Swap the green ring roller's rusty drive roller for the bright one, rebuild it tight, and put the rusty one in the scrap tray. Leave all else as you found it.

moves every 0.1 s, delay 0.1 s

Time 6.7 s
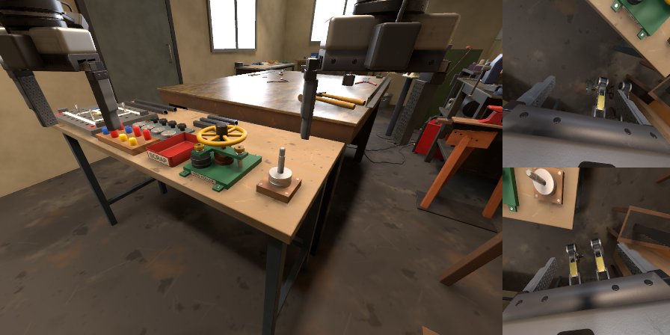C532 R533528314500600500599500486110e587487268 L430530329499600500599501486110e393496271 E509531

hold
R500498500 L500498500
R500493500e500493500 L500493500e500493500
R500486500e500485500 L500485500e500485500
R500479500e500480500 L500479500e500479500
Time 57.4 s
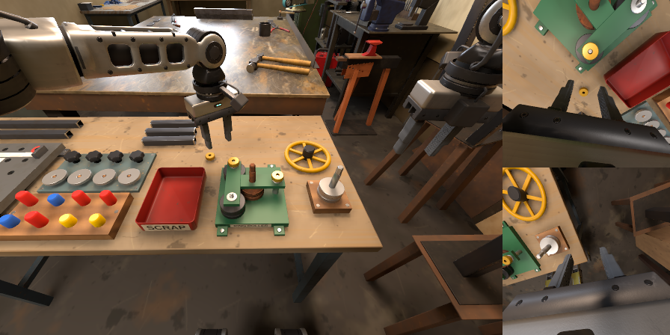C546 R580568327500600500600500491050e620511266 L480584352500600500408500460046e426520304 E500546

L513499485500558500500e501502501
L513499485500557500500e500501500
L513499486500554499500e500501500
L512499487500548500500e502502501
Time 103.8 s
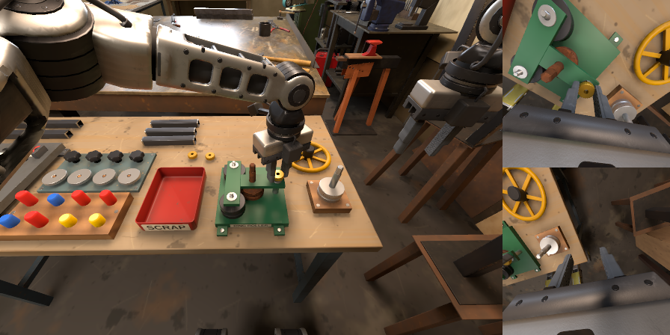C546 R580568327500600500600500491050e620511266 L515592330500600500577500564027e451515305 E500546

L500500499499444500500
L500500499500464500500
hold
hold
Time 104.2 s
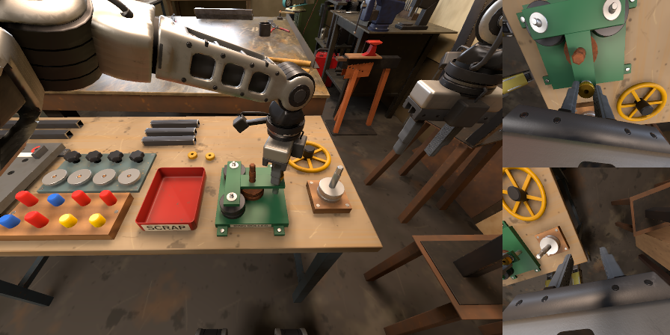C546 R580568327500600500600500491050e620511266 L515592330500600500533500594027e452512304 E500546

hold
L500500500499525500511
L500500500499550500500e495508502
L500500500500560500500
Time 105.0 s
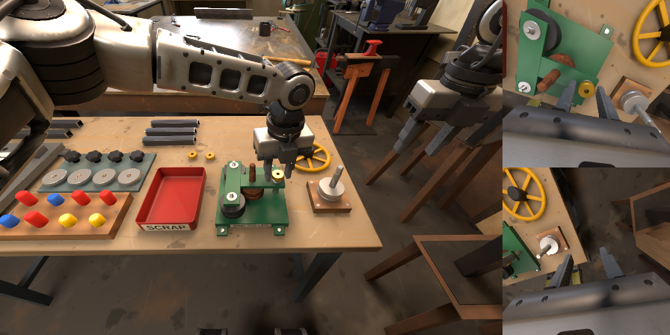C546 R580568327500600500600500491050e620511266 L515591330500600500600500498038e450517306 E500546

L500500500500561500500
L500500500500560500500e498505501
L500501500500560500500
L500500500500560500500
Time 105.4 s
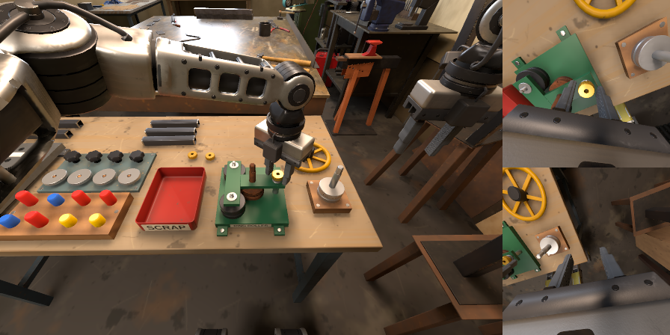C546 R580568327500600500600500491050e620511266 L515592330500600500561500421038e449521306 E500546

L500500500500560500500e499506501
L500500500500560500500
L500500500500561500500e498503500
L500500500500561500500
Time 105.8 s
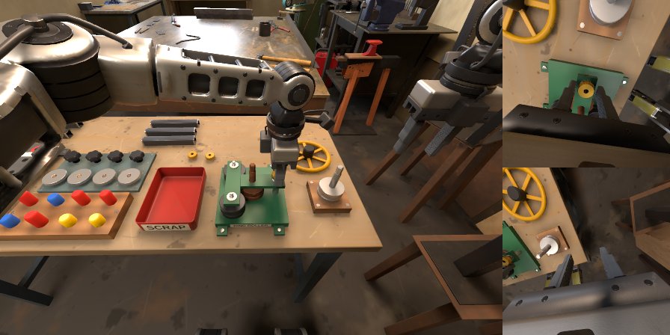C546 R580568327500600500600500491050e620511266 L515591330500600500476500403038e448523307 E500546

L500500500500560500500
L500500500500560500500e498503500
L500500500500560500500
L500500500500560500500
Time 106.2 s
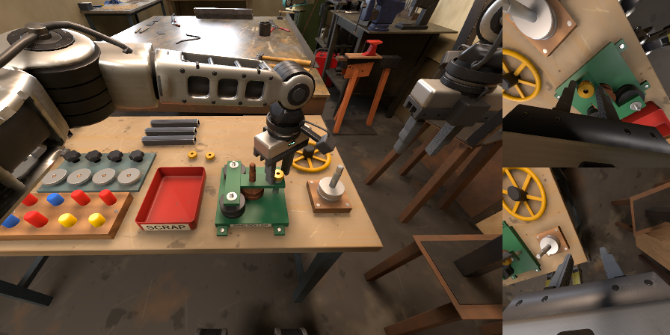C546 R580567327500600500600500491050e620511266 L515591330500600500409500458038e448525307 E500546

L500500500500560500500e498502500
L500500501500561500500
L500500500500561500500
L500501500500560500500e498503500
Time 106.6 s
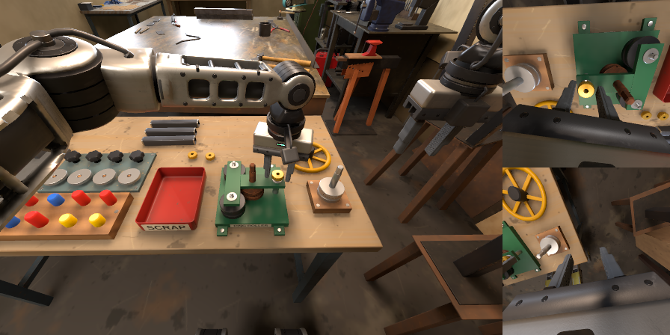C546 R580568327500600500600500491050e620511266 L516592330500600500411500545038e448527307 E500546

L500500500500552500478
L500500500500511500500
L500500500500466500500e501498500
L500500500500444500500
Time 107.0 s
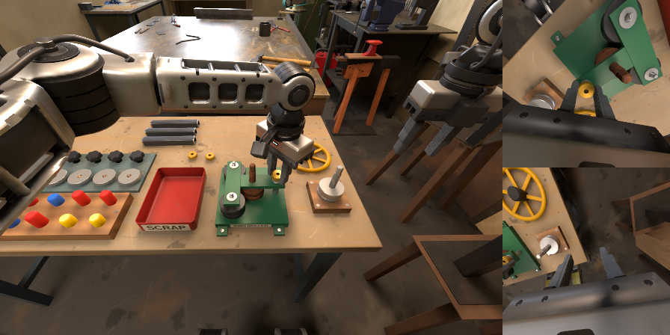C546 R580568327500600500600500491050e620511266 L515592330500600500421500561029e448527307 E500546

L500500500500439500500e499495499
L500500500500439500500
L500500500500440500500
L500500500500440500500e499495499
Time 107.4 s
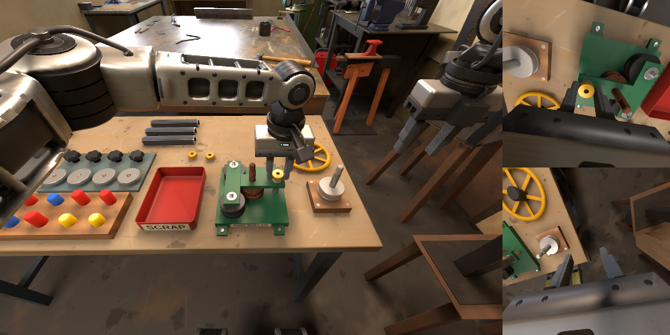C546 R580567327500600500600500491050e620511266 L515591330500600500403500476029e448526307 E500546

L500500500500439500500
L500500500500439500500e500493499
L500500500500440500500
L500500500500440500500
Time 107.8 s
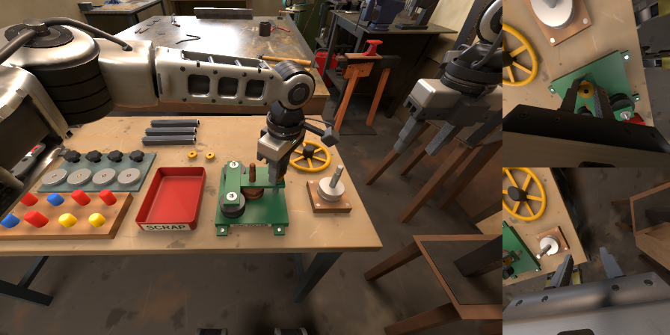C546 R580568327500600500600500491050e620511266 L516591330500600500458500409029e448523307 E500546

L500500500500440500500e500494499
L500500500500440500500
L500500500500439500500
L500500500500439500500e502494499
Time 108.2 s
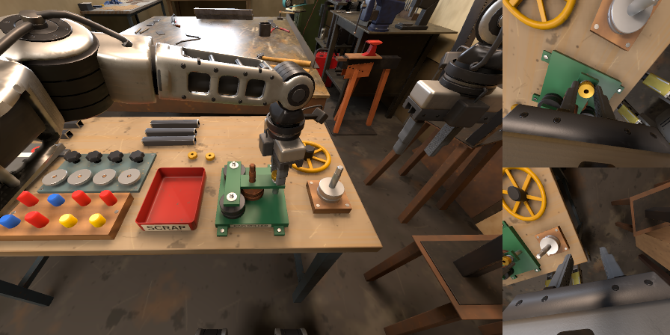C546 R580568327500600500600500491050e620511266 L516592330500600500545500411029e448522306 E500546

L500500500500440500500
L500500500500440500500e502491498
L500500500500439500500
L500500500500439500500
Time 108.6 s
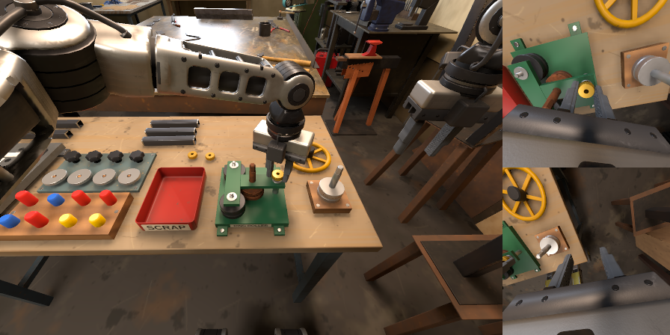C546 R580568327500600500600500491050e620511266 L515591330500600500598500480029e450518306 E500546

L500500500500440500500e503492498
L500500500500440500500
L500500500500439500500e504489497
L500500500500440500500
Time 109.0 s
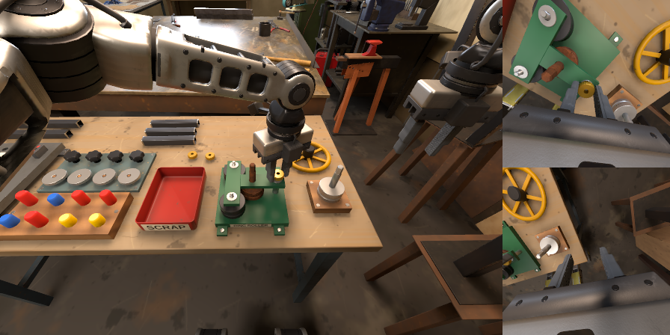C546 R580568327500600500600500491050e620511266 L515591330500600500577500564029e451515305 E500546

L500500500500448500510
L500500500500489500509
L500500500500534500500e498504501
L500500500500556500500
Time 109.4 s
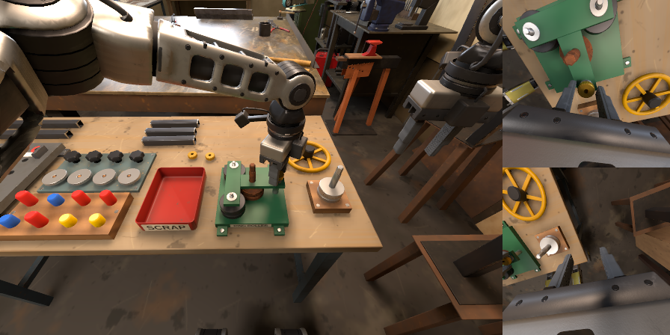C546 R580568327500600500600500491050e620511266 L515591330500600500564500577038e451514305 E500546

L500500500500560500500e496507502
L500500500500560500500
L500500500500561500500
L500500500500561500500e498508502
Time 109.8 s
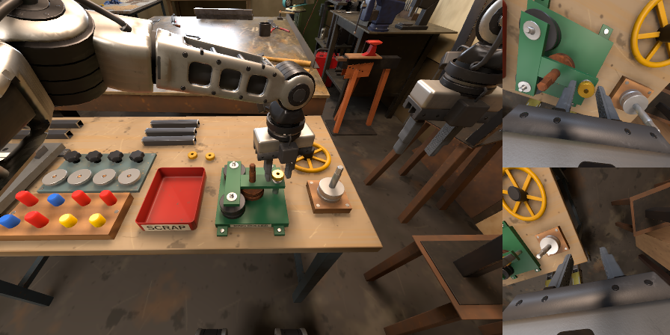C546 R580568327500600500600500491050e620511266 L516591330500600500600500498038e450518306 E500546

L500500500500560500500
L500500500500560500500e498506501
L499501500500560500500
L500500500500560500500e500505501
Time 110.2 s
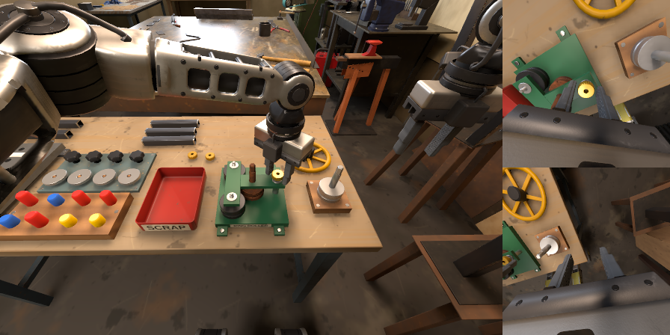C546 R580568327500600500600500491050e620511266 L515591330500600500561500421038e448521306 E500546

L500500500500561500500
L500500500500561500500
L500500500500560500500e498504500
L500500500500560500500
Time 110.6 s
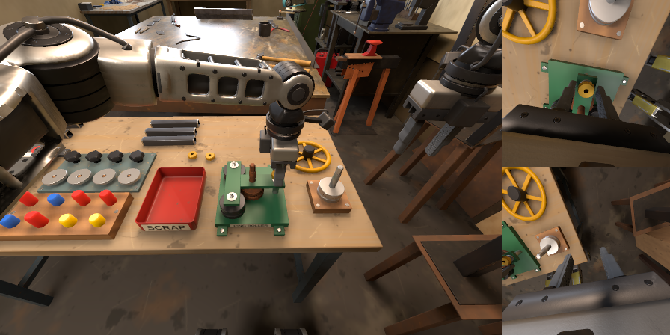C546 R580568327500600500600500491050e620511266 L515591330500600500476500403038e448523307 E500546

L500500500501560500500e498502500
L500500500500560500500
L500500500500560500500
L500500500500560500500e498502500
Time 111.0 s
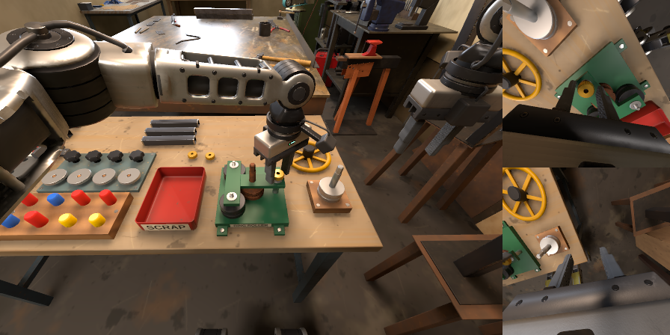C546 R580567327500600500600500491050e620511266 L516591330500600500409500458038e448525307 E500546

L500500500500561500500
L500500500500561500500
L500501500500560500500e498504500
L500500501500560499500
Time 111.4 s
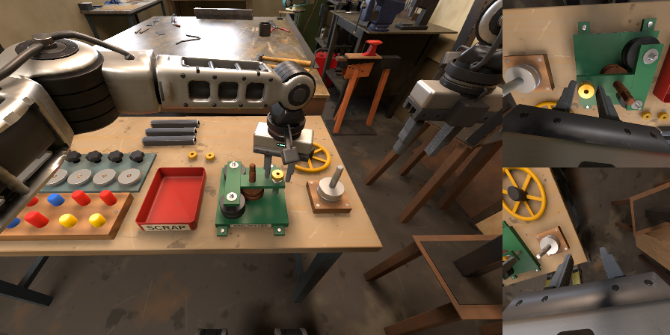C546 R580568327500600500600500491050e620511266 L515591330500600500411500545038e447527307 E500546

L500500500500556500500e500501500
L500500500500535500500
L500500500500513500500
L500500500
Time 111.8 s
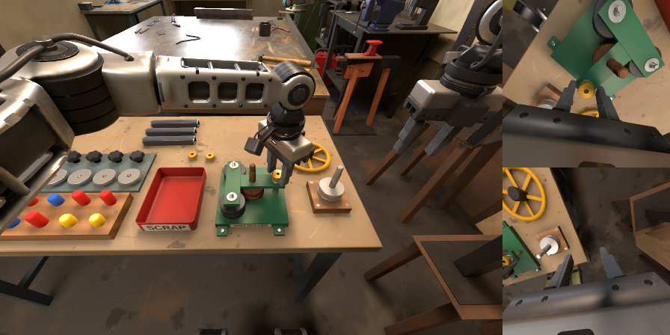C546 R580568327500600500600500491050e620511266 L515591330500600500447500585038e447528307 E500546

L500500500500500500500
L500500500500496500478
L500500500500476500500
L500500500500454500500e501498500
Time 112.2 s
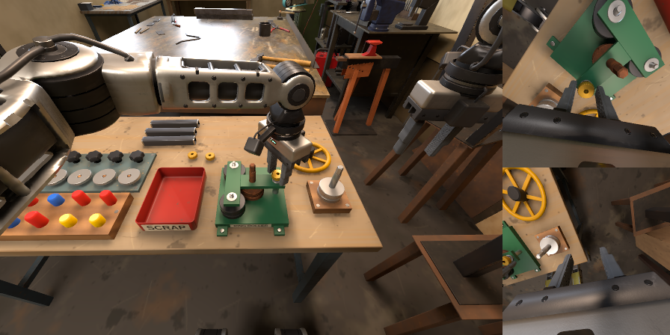C546 R580568327500600500600500491050e620511266 L515591330500600500435500576027e447528307 E500546

L500500500500443500500
L500500500500441500500e501496500
L500500500500441500500
L500500500500441500500e500494499
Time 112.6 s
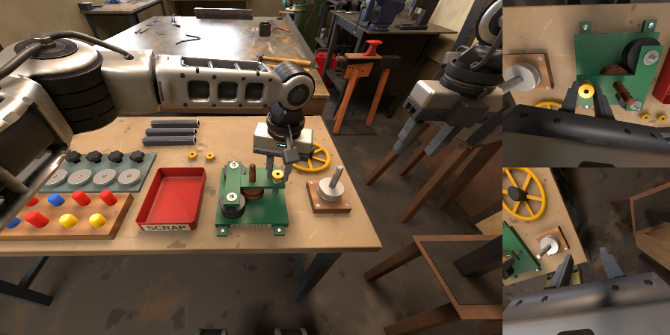C546 R580568327500600500600500491050e620511267 L515592330500600500400500501027e448527307 E500546

L500500500500441500500
L500500500500441500500
L500500500500441500500e502496500
L499500500500441500500
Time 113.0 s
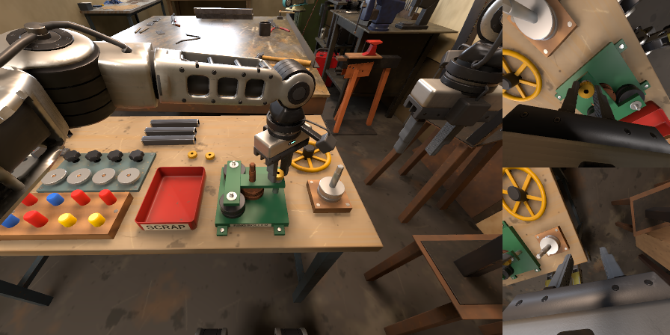C546 R580567327500600500600500491050e620511266 L516591330500600500435500424027e448524307 E500546

L499500500500441500500e502494500
L499500500500441500500
L499500500500441500500
L499500500500441500500e501494499
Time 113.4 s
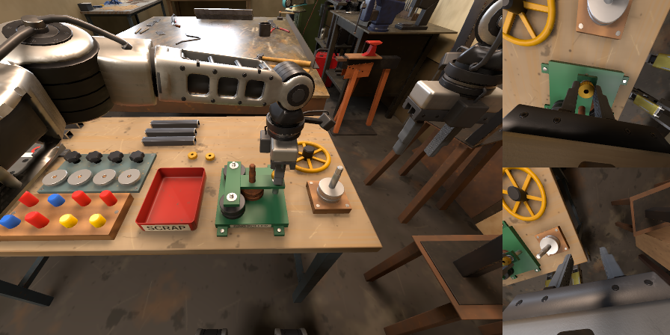C546 R580568327500600500600500491050e620511266 L515592330500600500517500402027e448523307 E500546

L500500500500441500500
L500500500499441500500e504493499
L500500499499441500500
L500500499500441500500
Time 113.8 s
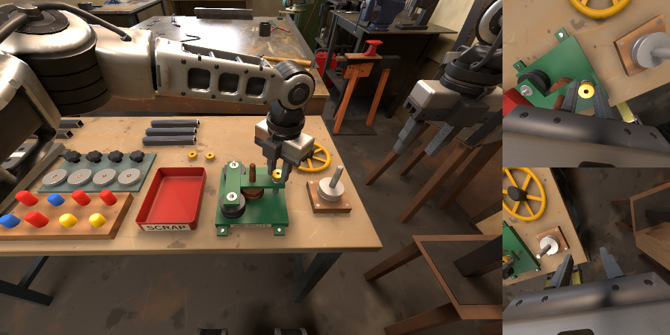C546 R580568327500600500600500491050e620511266 L516591330500600500587500450027e449520306 E500546

L500500499500441500500e502492498
L500500499499441500500
L500500499499441500500e503491498
L500500499500441500500
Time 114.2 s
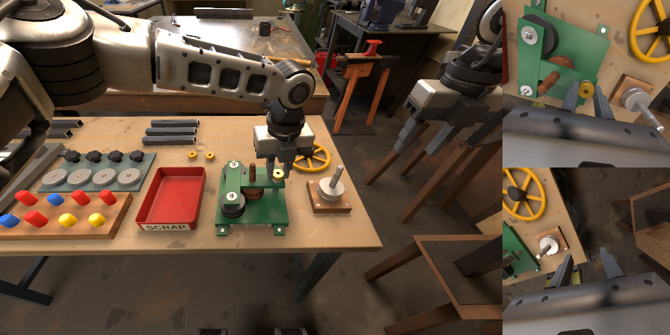C546 R580568327500600500600500491050e620511266 L515591330500600500594500535027e450516305 E500546

L500500499500441500500
L500500500499441500500e504491497
L500500500499441500500
L500499500500445500500
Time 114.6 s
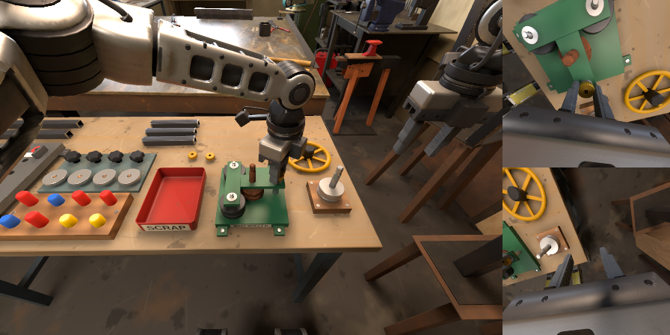C546 R580568327500600500600500491050e620511266 L515591330500600500533501594027e452513304 E500546

L500498500501465500500
L500496500
L500497500500498500500
hold
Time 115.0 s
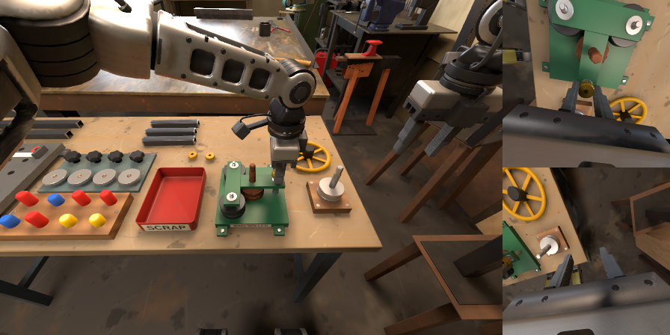C546 R580568327500600500600500491050e620511266 L515590330500600500502500600027e452511304 E500546

hold
hold
L500491500
L500482500500502500500
L496471502500506500500e494485495
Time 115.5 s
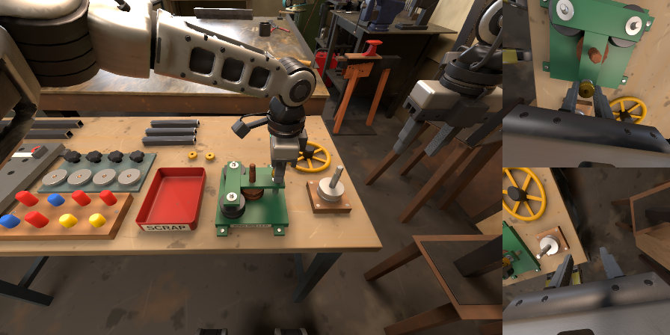C546 R580568327500600500600500491050e620511266 L515588330500600500503500600027e452509303 E500546

L490465505500510500500e488482494
L479469510500514500500
L468479515500518500500
L457490521500520500500
